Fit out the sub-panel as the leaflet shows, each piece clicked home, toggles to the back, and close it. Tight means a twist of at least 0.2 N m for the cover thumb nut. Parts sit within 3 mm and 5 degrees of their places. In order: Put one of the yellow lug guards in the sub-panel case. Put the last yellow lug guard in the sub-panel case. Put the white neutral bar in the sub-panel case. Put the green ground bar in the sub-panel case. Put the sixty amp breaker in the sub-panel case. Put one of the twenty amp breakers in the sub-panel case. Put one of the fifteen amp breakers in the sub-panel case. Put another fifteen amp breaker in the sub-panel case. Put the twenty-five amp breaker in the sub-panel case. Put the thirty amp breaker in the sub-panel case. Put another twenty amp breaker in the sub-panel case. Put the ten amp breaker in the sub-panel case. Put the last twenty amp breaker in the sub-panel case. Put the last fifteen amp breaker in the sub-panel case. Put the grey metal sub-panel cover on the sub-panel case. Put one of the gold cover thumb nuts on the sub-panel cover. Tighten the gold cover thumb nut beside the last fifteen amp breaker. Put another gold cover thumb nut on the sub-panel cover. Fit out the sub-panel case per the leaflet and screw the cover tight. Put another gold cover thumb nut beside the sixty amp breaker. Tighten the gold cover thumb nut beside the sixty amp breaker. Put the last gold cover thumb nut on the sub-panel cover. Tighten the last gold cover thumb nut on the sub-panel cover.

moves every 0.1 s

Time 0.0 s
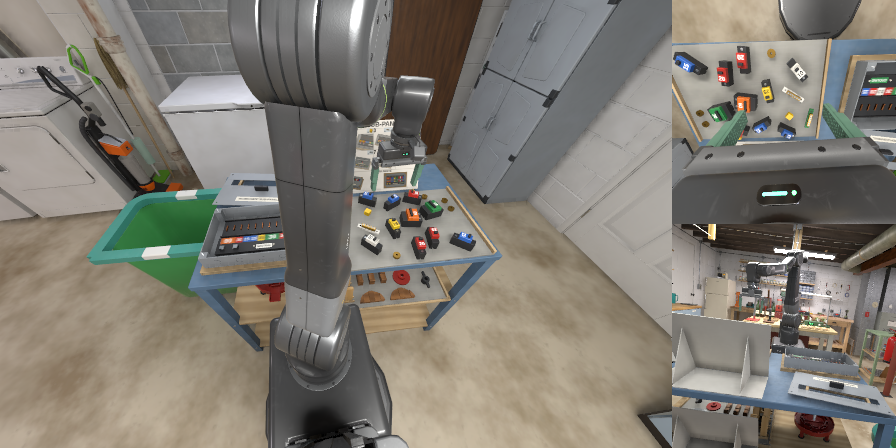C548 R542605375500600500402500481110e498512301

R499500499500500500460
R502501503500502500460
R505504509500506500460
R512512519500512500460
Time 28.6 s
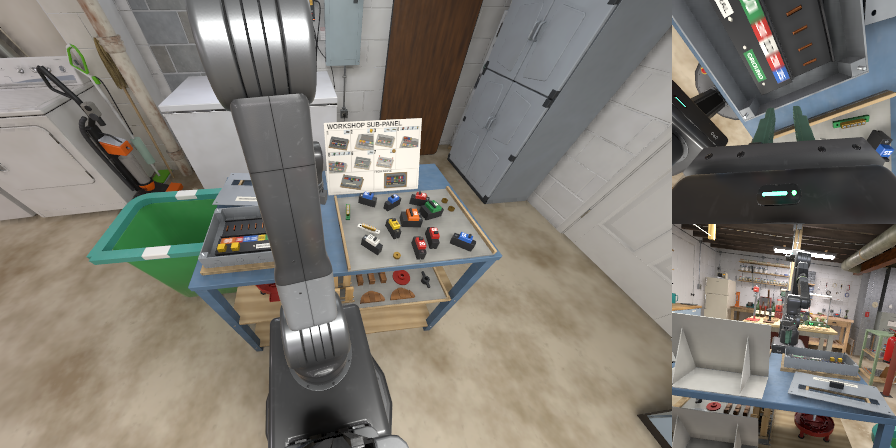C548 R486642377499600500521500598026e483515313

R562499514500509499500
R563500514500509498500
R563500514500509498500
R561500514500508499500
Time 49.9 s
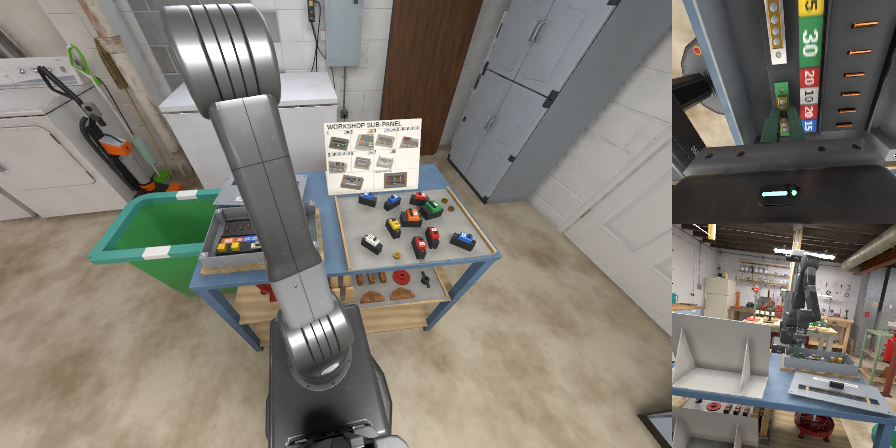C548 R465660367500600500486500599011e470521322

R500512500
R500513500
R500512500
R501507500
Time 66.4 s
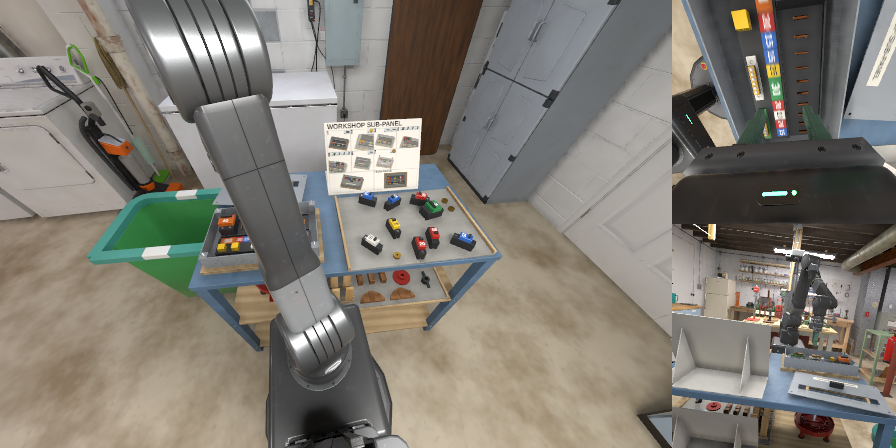C548 R448638377500600500489500599054e470518313

R563500491
R563500492500501500500
R564499492
R564499492500501499500
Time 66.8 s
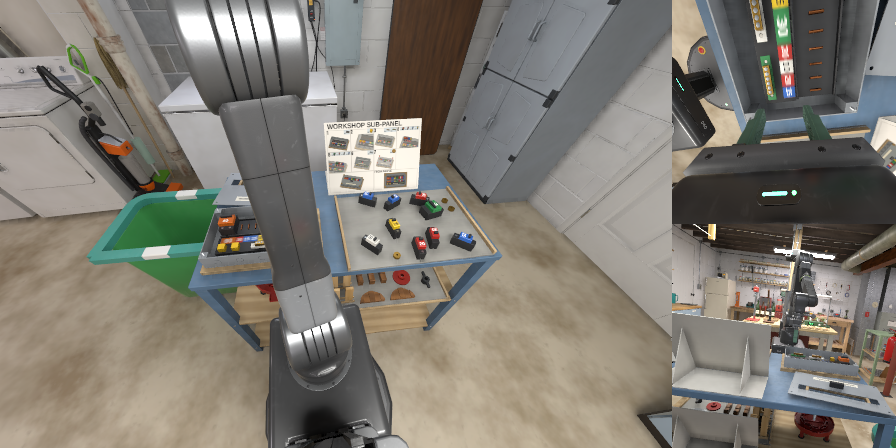C548 R476638374499600500490500600054e481515309

R563500492
R563500492500501499500
R564500492
R564500492
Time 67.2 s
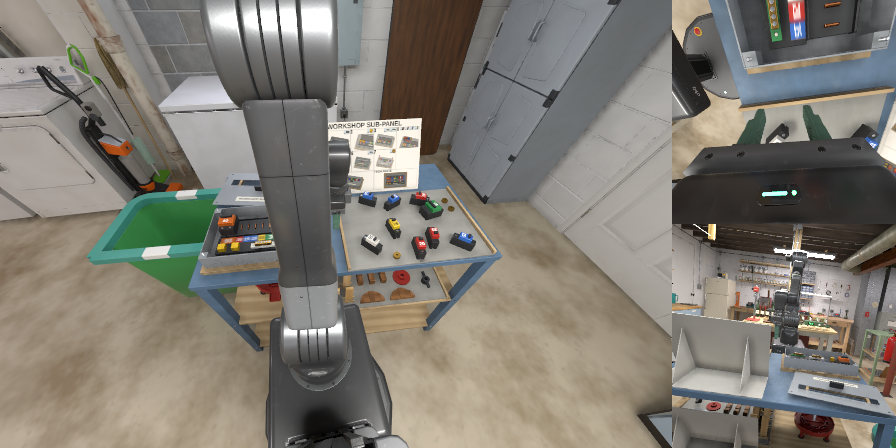C548 R504638371499600500491500600054e490514307

R563500493500501499500
R563499493
R564499492500501498500
R564500492
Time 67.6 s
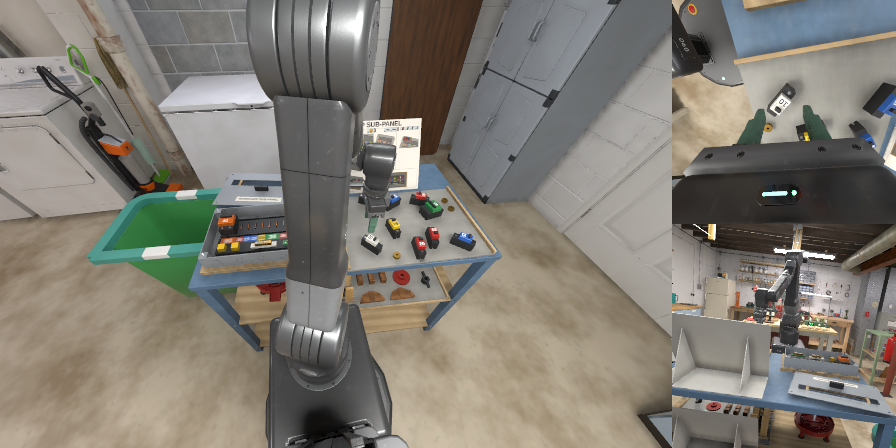C548 R531638368499600501493499600054e498514309

R564500493499501499500
R564500493
R563500493500501499500
R558500493
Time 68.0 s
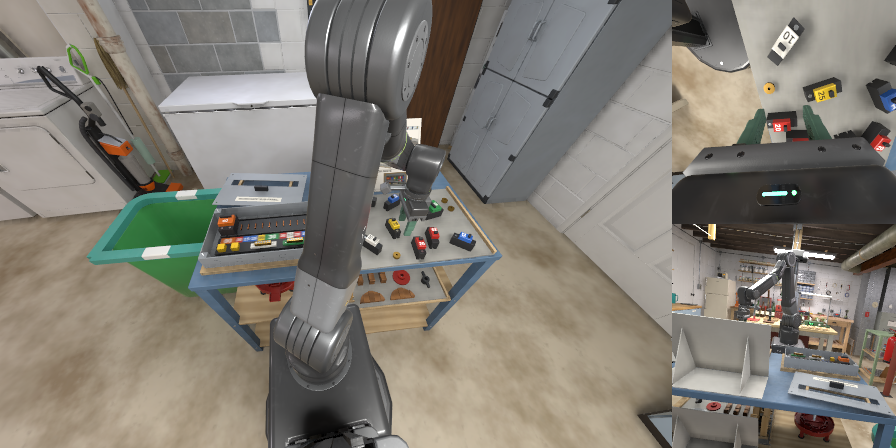C548 R559638365499600500494500600054e509517314

R551502494500501499500
R538511496
R524520497
R511523499
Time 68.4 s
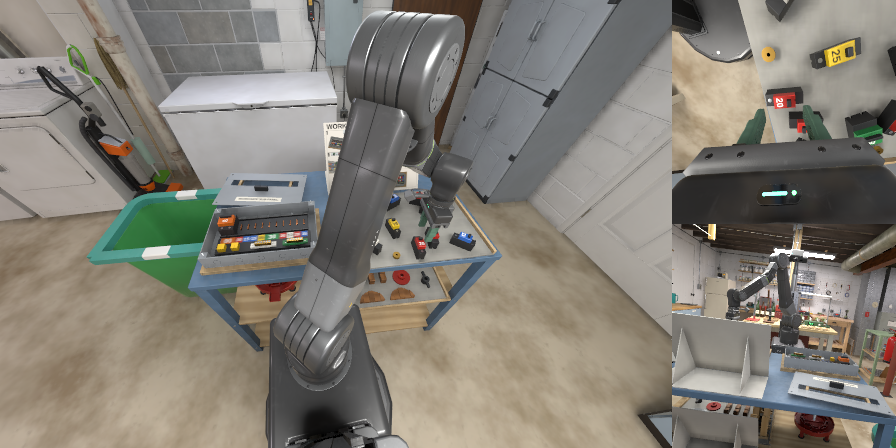C548 R573644363499600500495500600054e520522320

R503521500
R499513500
R499505499
hold
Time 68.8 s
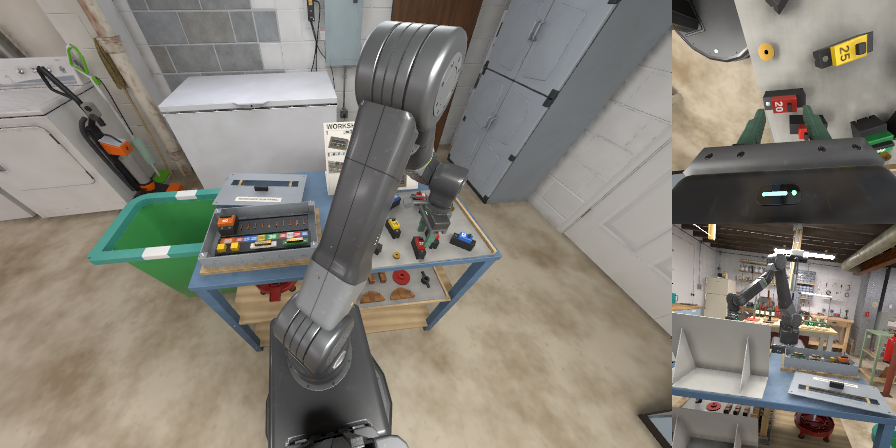C548 R574649363500600500495500600054e523524323

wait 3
R499499500
R498500500
R497500500
hold
hold
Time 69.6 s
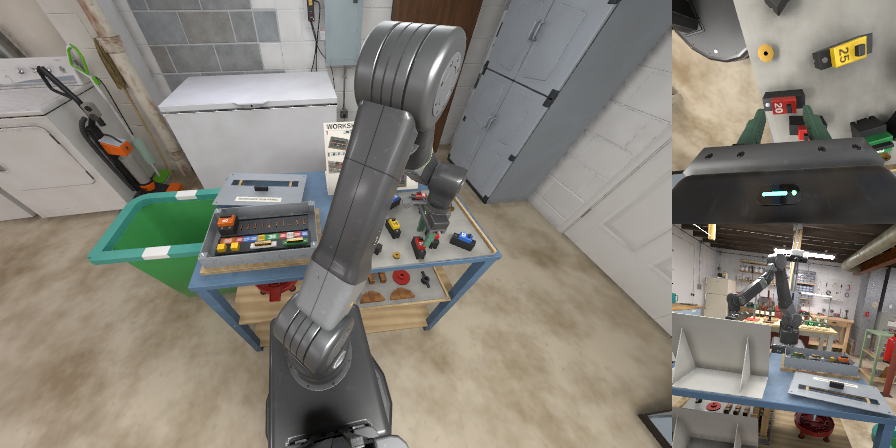C548 R573650363500600500495500600054e523524323

hold
R500506500
R501513500
R500518499
R499519499
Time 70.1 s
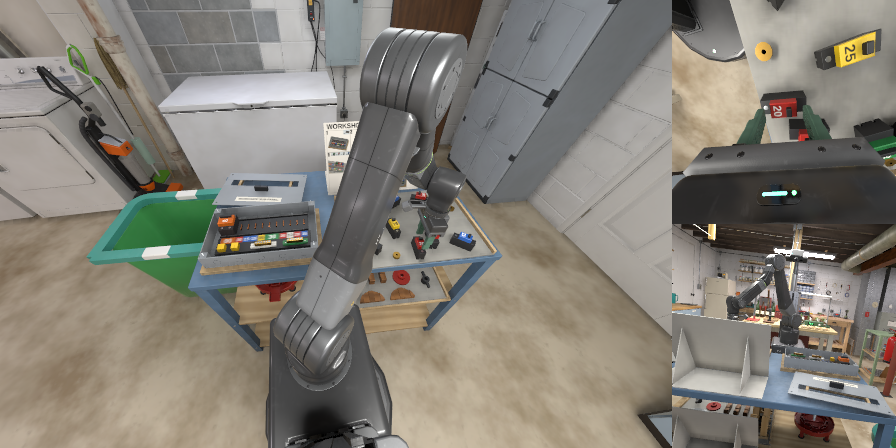C548 R574655363500600500495500600054e525526326

R499513499
hold
hold
R499499500500500500460
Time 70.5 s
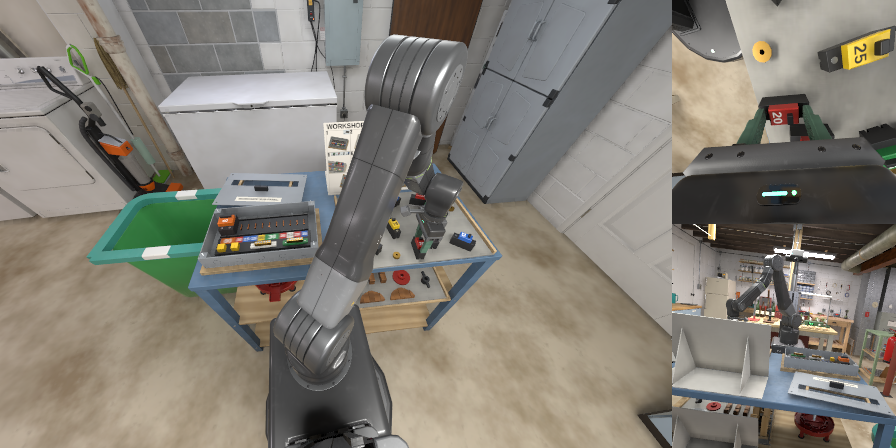C548 R573658363500600500495500600054e526528328

R499499500500500500460
R499499500500500500460
R499499499500500500460
R499500499500500500490
R499500499500500500490
R499499499500500500490
hold
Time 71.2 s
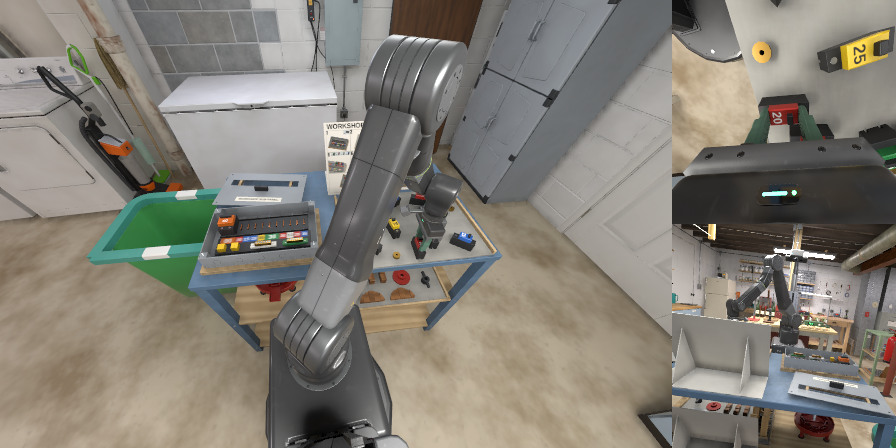C548 R573658363500600500495500600039e526528328

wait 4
R500493500
R500484499
R499471499
R499461499
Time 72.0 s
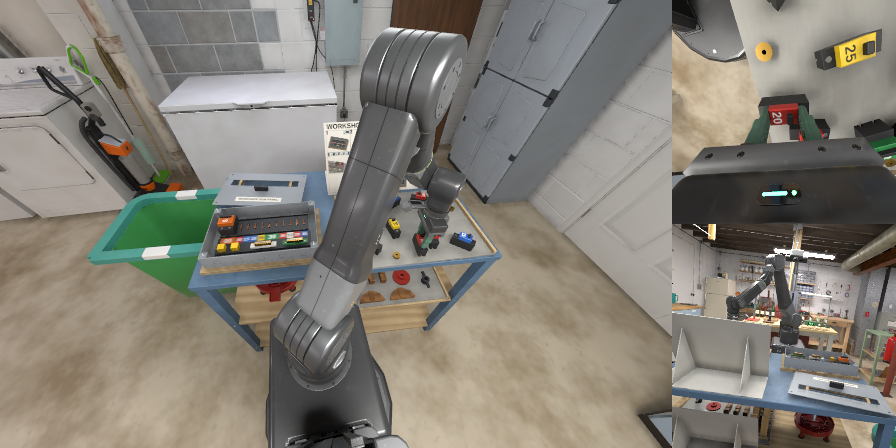C548 R573651363500600500495500600039e524525324

R499456499
R499456499
R497461500
R493469501
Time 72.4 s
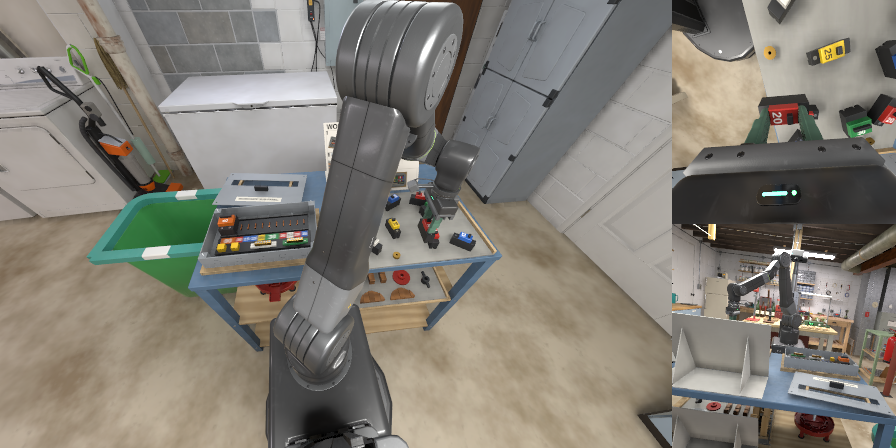C548 R573633364500600500495500600039e516519315

R482482502
R469492504
R454497506500499500500
R444499507
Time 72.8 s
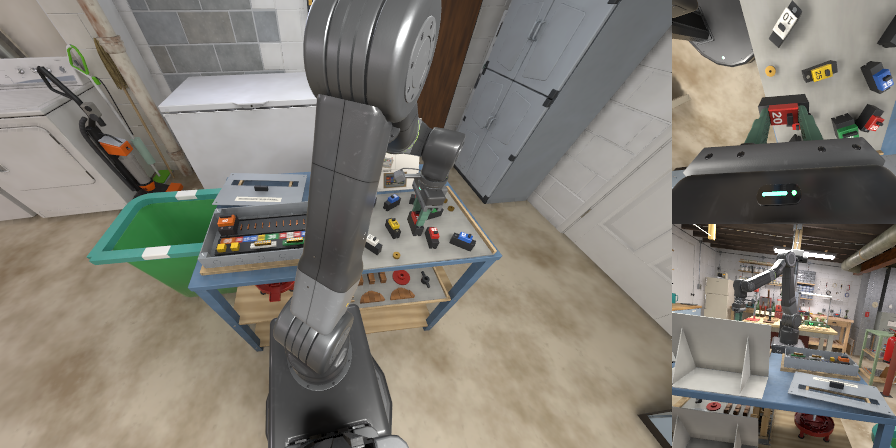C548 R560628365500600500494500600039e508516310

R439499508500499500500
R437499508500499500500
R436499508
R437500508500499501500
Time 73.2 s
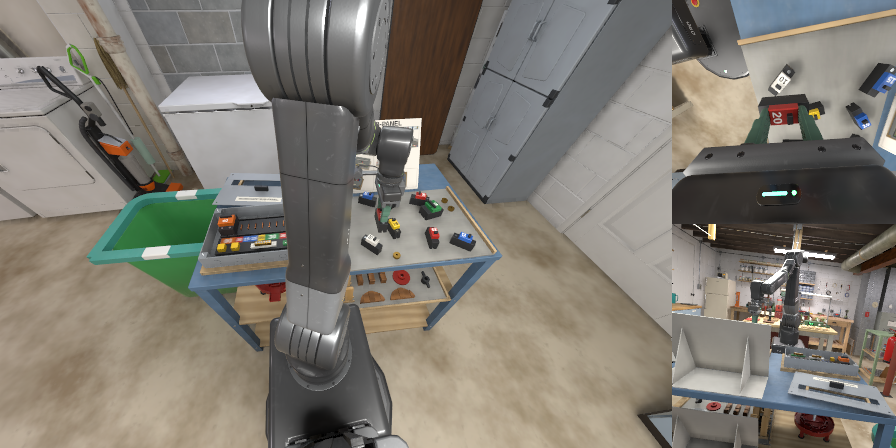C548 R533628369501600500493501600039e498513304

R437500508
R437499508501499501500
R436499508
R436500508500499501500
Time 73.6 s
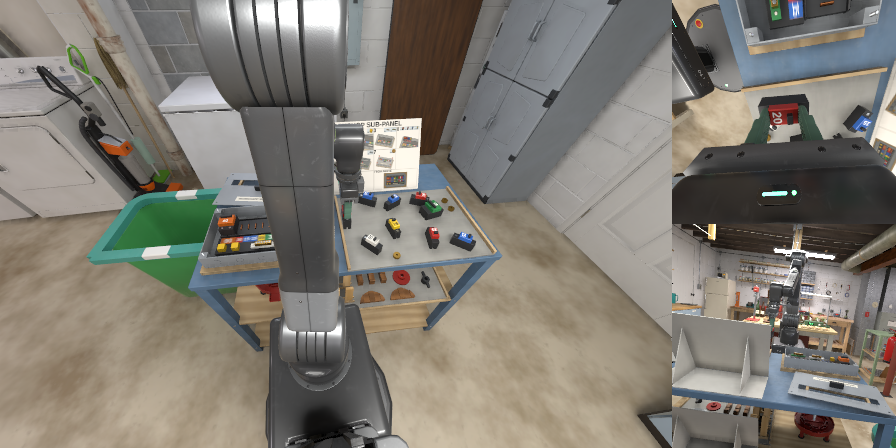C548 R506628372501600500492500600039e491512301

R437500509
R437499509500499501500
R436499509
R436500509500499501500
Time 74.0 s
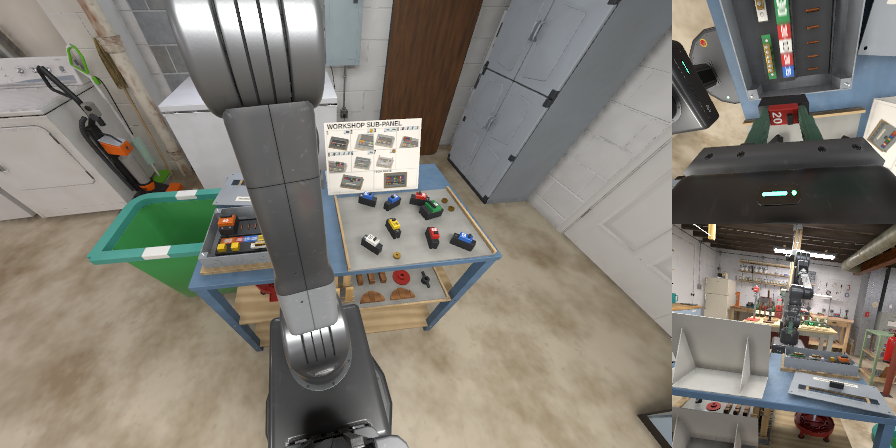C548 R478628375501600500491500600039e485513303

R437500509
R437500509500499501500
R437500509
R437499509501499501500
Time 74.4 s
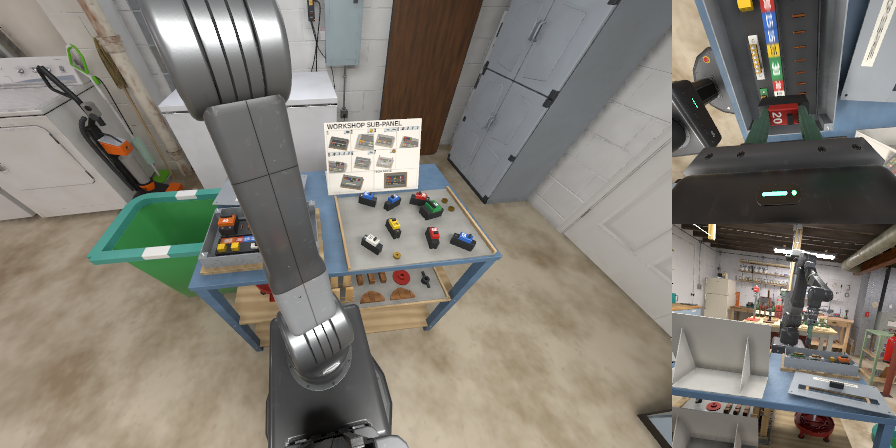C548 R450628379501600499489501599039e475515308

R436499509
R437500508500499500500
R443500508
R452501507500499501500
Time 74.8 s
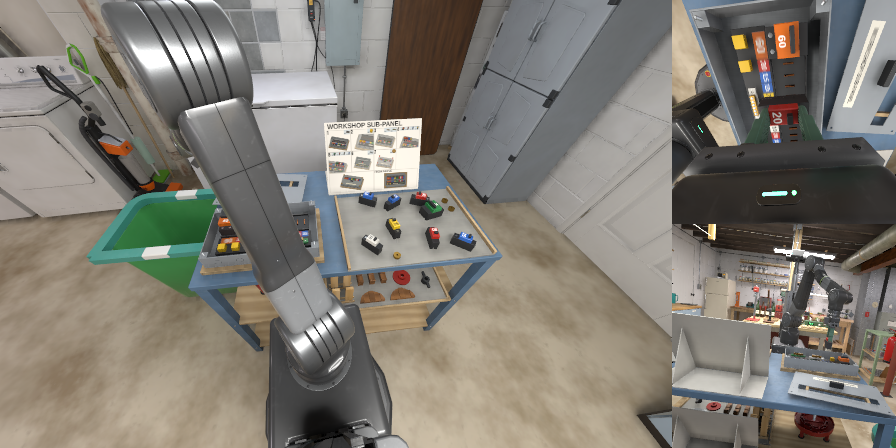C548 R424628382501600500488500599039e462520314

R466506505
R480512503
R491517501
R498519500
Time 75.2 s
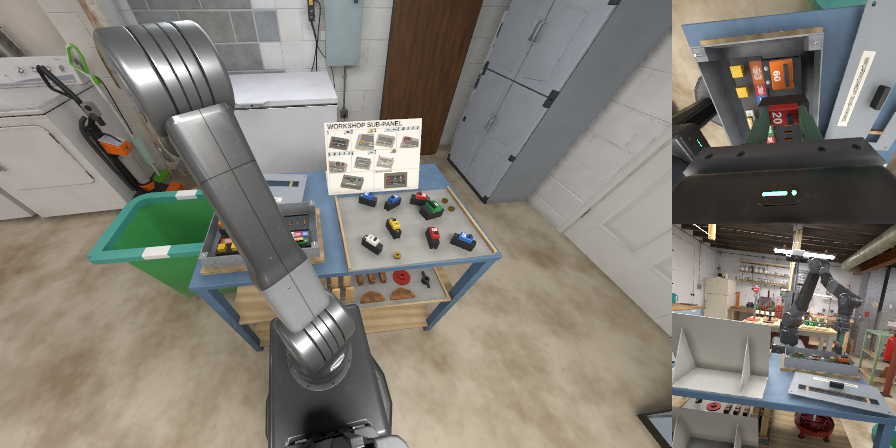C548 R413633383500600500487500599039e455524318

R501513499
hold
hold
R501499499
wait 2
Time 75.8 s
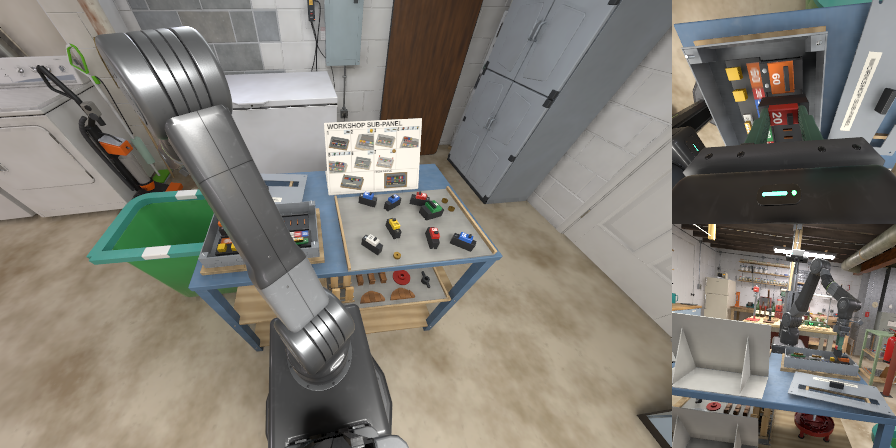C548 R413637383500600500487500599039e454525320

hold
hold
R502499499
R503499499
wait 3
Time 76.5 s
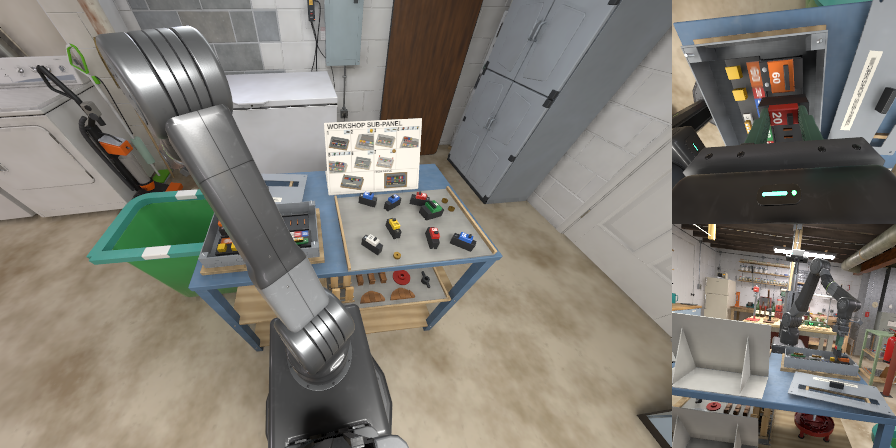C548 R413637383500600500487500599039e454525320

R501505499500499500500
R501513499
R500520499
R499523499
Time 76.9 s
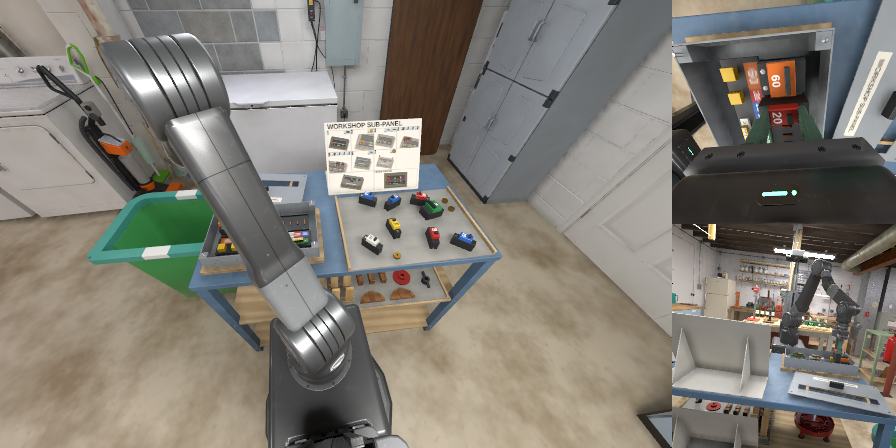C548 R413644383500600500486500599039e452527322

R500520499
R500516499
R501512499
R501509499
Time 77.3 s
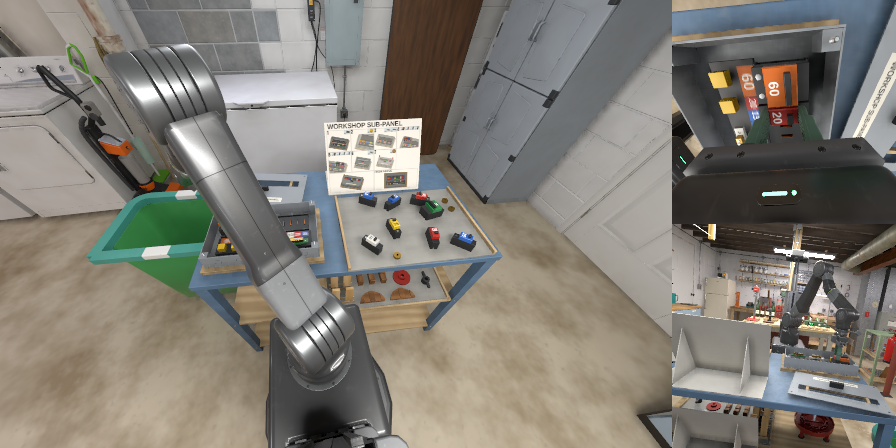C548 R413651383500600500486500599039e448530325

R501506499
R501506499
R501509499
R501511499
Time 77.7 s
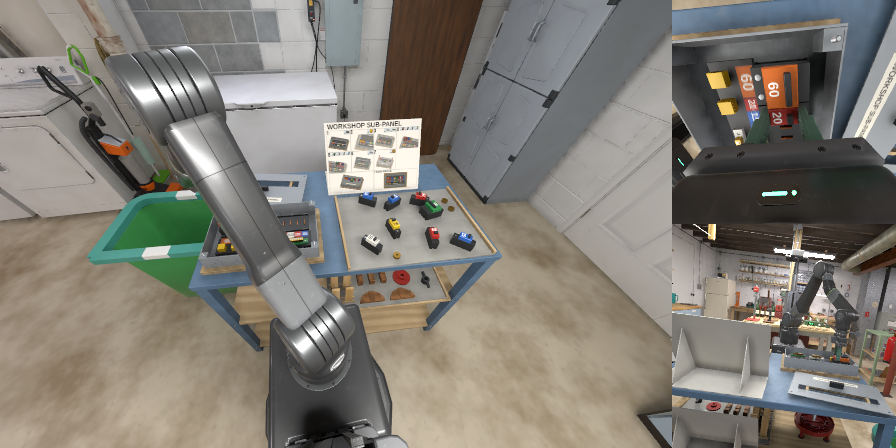C548 R412652384500600500486500599039e447530326

R501512499
R501513499
R501511499
R501509499
R501503499
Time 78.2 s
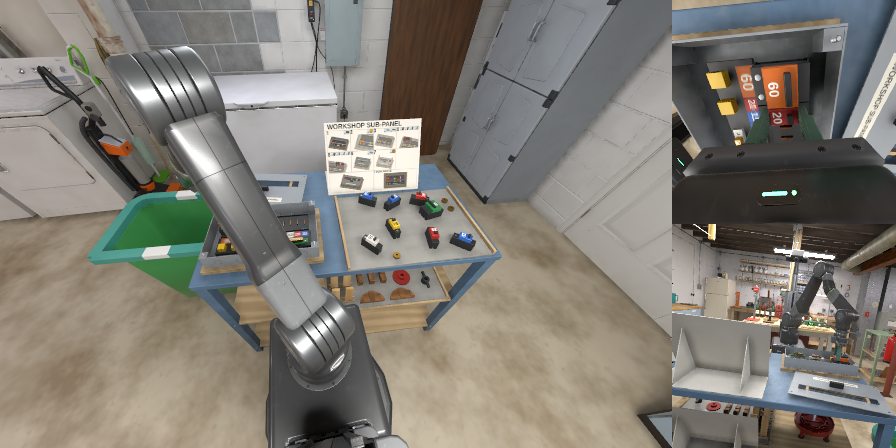C548 R412652384500600500486500599039e447530326

R501498499
R501497499
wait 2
R501498499
R501500499500500500514
hold
